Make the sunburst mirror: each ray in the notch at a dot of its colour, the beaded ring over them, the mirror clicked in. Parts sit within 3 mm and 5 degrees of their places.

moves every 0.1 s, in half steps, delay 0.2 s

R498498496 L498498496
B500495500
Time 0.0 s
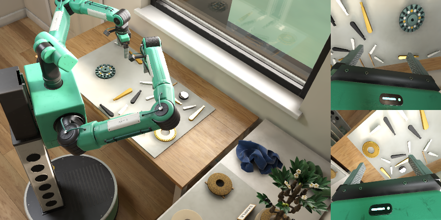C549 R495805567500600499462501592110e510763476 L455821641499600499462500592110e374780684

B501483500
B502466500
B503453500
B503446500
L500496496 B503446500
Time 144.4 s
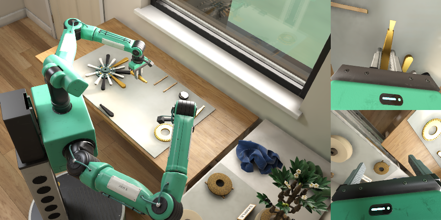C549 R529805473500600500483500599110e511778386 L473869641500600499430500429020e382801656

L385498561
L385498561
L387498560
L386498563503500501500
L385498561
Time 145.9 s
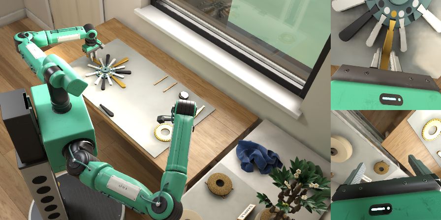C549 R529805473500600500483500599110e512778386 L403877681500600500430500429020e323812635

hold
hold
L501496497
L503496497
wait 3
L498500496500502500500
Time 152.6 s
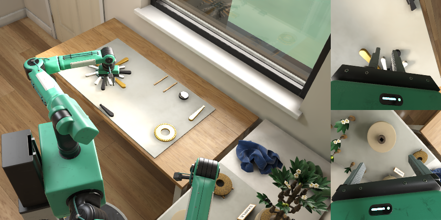C549 R545805408500600500492500600110e519778323 L437865613500600500401500511029e349812584

L498498451500588500500e491498493
L498498451500588500500e491498493
L500498450500586500500e496502495
L501496452500588500500e494496496
L498500451500588500500e494496496
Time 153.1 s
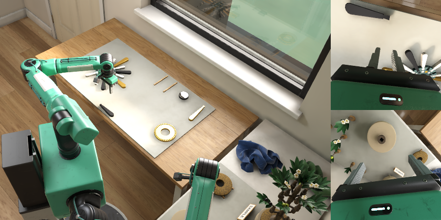C549 R545805408500600500492500600110e519777323 L436865601500600500438500579029e346812582

L498498451500588500500e498502496
L501496452500588500500e499500498
L501498452500588500500e500496500
L499504452500586500500e497498499
L498508455500582500500e497498499
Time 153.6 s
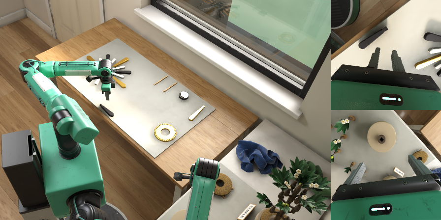C549 R545805408500600500492500600110e519777323 L437865589500600500513500599029e344812581

L499520463500566500500e498496501
L499534472500550500500e501498502
L499534483500530500500
L499526492500514500500
L498514496
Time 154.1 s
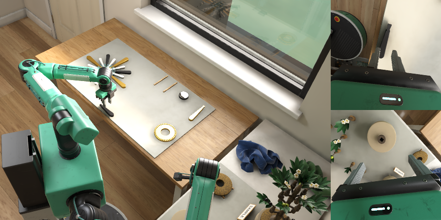C549 R545805408500600500492500600110e519778323 L437869580500600500565500576029e344811581

hold
hold
hold
L496508500
L491518500
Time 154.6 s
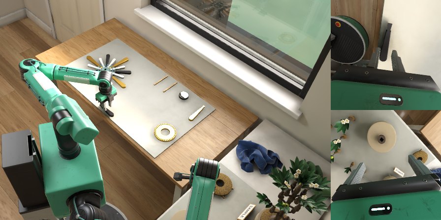C549 R545805408500600500492500600110e519778323 L436873579500600500569501572029e344811581

L493528499
L497532499
L497528499
L497518499
hold
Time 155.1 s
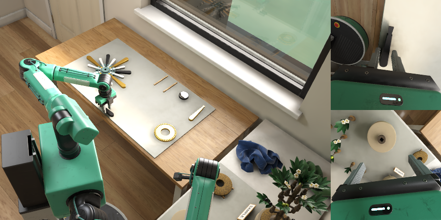C549 R545805408500600500492500600110e519778323 L435880579500600499569501572029e344810581

L499500498
hold
hold
L499498498500500500483
hold
hold
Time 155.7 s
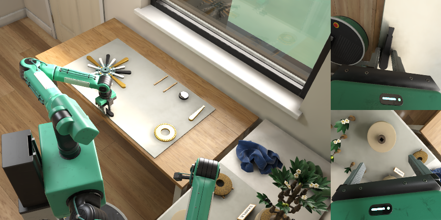C549 R545805408500600500492500600110e519778323 L435881579500600500569501572019e345809581

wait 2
L497498499502500499490
hold
L499494498500500500500
L499490498
L500478500e495508498
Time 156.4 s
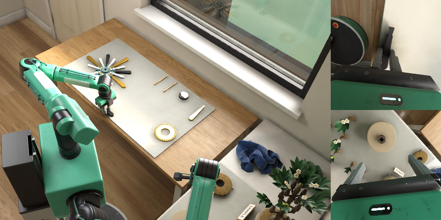C549 R545805408500600500492500600110e519778323 L435881579500600500569500572018e344809581

L498468501500498500500
L494456507500490500500
L490450513500478500500
L484460529500458500500e488508488
L477476543500440500500e482510484
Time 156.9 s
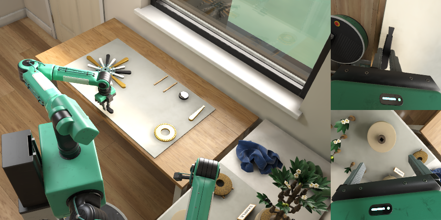C549 R545805408500600500492500600110e519778323 L435873580500600500566500575018e343811580

L471490554500426500500e481510482
L470496557500420500500e482504484
L468498557500416500500e487506486
L468498557500414500500e488504488
L469500559500414500500e492508491
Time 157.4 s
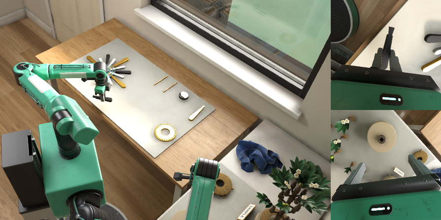C549 R545805408500600500492500600110e519778323 L428869594500600499503501600018e338813575

L469498559500416500500e492506492
L469498559502414499500e495508493
L468498557500414500500e499504498
L469498559500414500500e500504500
L469498559500416500500e503502503
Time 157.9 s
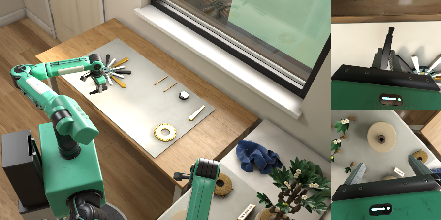C549 R545805408500600500492500600110e519778323 L421869608500600500438500578018e336814573

L467498560502414499500e506504504
L467498560502414499500e503506503
L469498559500414500500e508506508
L468498557500414500500e508504508
L468496557500416500500e508498509
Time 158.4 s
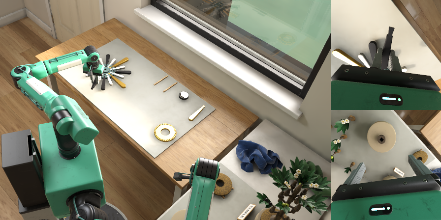C549 R545805408500600500492500600110e519778323 L413869625500600500401500512018e336815573

L469496559502414499500e512500512
L471498558500416500500e515502515
L468498557500414500500e515504513
L466498558500414500500e515502513
L467496560503414501500e519498518
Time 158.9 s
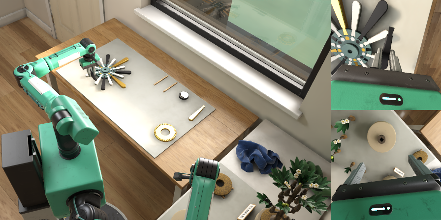C549 R545805408500600500492500600110e519778323 L406869640500600499420500440018e339816576

L470498557503418501500e519496518
L473500553502422499500e522498521
L477512543500434500500e517498514
L481524532500450500500e517504514
L488526518501472502500e509502507
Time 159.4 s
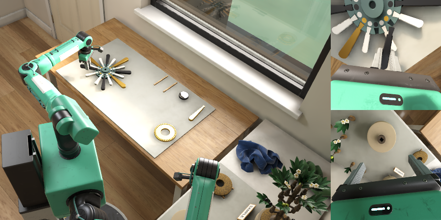C549 R545805408500600500492500600110e519778323 L399870656500600500482500402018e344816580

L495518509502486499500
L496510500
hold
hold
hold
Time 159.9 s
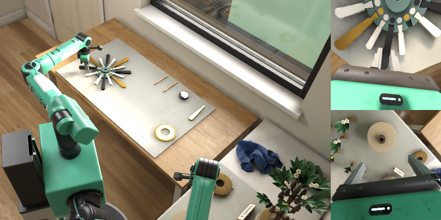C549 R545805408500600500492500600110e519778323 L396876659500600500501500400018e346816582

L501498497
L501502497
L502506499
L502508499
L501510497
L499510498
L499508498
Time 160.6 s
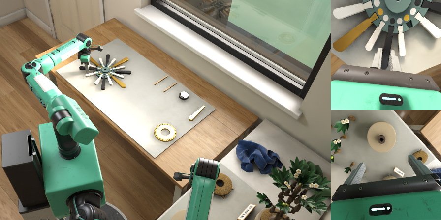C549 R545805408500600500492500600110e519778323 L397877659500600500501500400018e346816582

L499508498
L499508498
L499508498
L499508498
hold
